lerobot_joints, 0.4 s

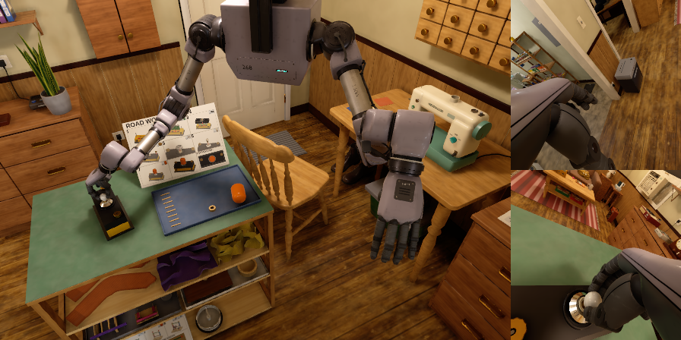R joints 0 30 80 -5 -69 77, 420 -579 127, 1 1 -100, 31 -95 -1, 19, tips 15 30 124, 22 64 125, 5 63 125, -12 42 56, -28 39 51. L joints 41 28 99 29 -102 4, 592 425 470, 0 0 -100, -100 0 0, 96, tips 15 12 123, 26 -105 124, 5 -106 125, -16 -106 122, -40 -102 103. Torso joints 734. Base. Camera 1105 357 1050, -71 -29 -65, -34 94 -5
{"right_j1.pos": 0.0, "right_j2.pos": 29.9, "right_j3.pos": 80.1, "right_j4.pos": -5.2, "right_j5.pos": -68.7, "right_j6.pos": 76.5, "right_grip.pos": 20, "right_thumb_x.pos": 14.8, "right_thumb_y.pos": 29.8, "right_thumb_z.pos": 124.0, "right_index_x.pos": 22.0, "right_index_y.pos": 64.2, "right_index_z.pos": 124.8, "right_middle_x.pos": 5.0, "right_middle_y.pos": 63.3, "right_middle_z.pos": 124.7, "right_ring_x.pos": -11.7, "right_ring_y.pos": 42.4, "right_ring_z.pos": 55.9, "right_little_x.pos": -27.6, "right_little_y.pos": 39.4, "right_little_z.pos": 51.1, "left_j1.pos": 40.7, "left_j2.pos": 28.4, "left_j3.pos": 99.3, "left_j4.pos": 28.9, "left_j5.pos": -101.8, "left_j6.pos": 4.5, "left_grip.pos": 100, "left_thumb_x.pos": 15.0, "left_thumb_y.pos": 12.0, "left_thumb_z.pos": 123.1, "left_index_x.pos": 25.9, "left_index_y.pos": -105.4, "left_index_z.pos": 124.4, "left_middle_x.pos": 5.0, "left_middle_y.pos": -106.2, "left_middle_z.pos": 125.3, "left_ring_x.pos": -16.1, "left_ring_y.pos": -106.3, "left_ring_z.pos": 121.7, "left_little_x.pos": -39.7, "left_little_y.pos": -102.0, "left_little_z.pos": 103.2, "t1.pos": 734.3, "forward.pos": 0.0, "left.pos": 0.0, "turn_left.pos": 0.0}

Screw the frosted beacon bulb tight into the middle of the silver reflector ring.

{"right_j1.pos": 21.4, "right_j2.pos": 23.0, "right_j3.pos": 55.5, "right_j4.pos": -12.4, "right_j5.pos": -93.9, "right_j6.pos": 113.7, "right_grip.pos": 4, "right_thumb_x.pos": 16.3, "right_thumb_y.pos": 42.1, "right_thumb_z.pos": 120.8, "right_index_x.pos": 21.6, "right_index_y.pos": 58.8, "right_index_z.pos": 123.2, "right_middle_x.pos": 5.0, "right_middle_y.pos": 58.4, "right_middle_z.pos": 123.1, "right_ring_x.pos": -11.6, "right_ring_y.pos": 42.5, "right_ring_z.pos": 55.8, "right_little_x.pos": -27.4, "right_little_y.pos": 39.6, "right_little_z.pos": 51.0, "left_j1.pos": 40.6, "left_j2.pos": 28.3, "left_j3.pos": 99.3, "left_j4.pos": 29.0, "left_j5.pos": -101.8, "left_j6.pos": 4.5, "left_grip.pos": 100, "left_thumb_x.pos": 15.0, "left_thumb_y.pos": 12.0, "left_thumb_z.pos": 123.1, "left_index_x.pos": 25.9, "left_index_y.pos": -105.4, "left_index_z.pos": 124.4, "left_middle_x.pos": 5.0, "left_middle_y.pos": -106.2, "left_middle_z.pos": 125.3, "left_ring_x.pos": -16.1, "left_ring_y.pos": -106.3, "left_ring_z.pos": 121.7, "left_little_x.pos": -39.7, "left_little_y.pos": -102.0, "left_little_z.pos": 103.2, "t1.pos": 734.4, "forward.pos": 0.2, "left.pos": -0.1, "turn_left.pos": 0.0}
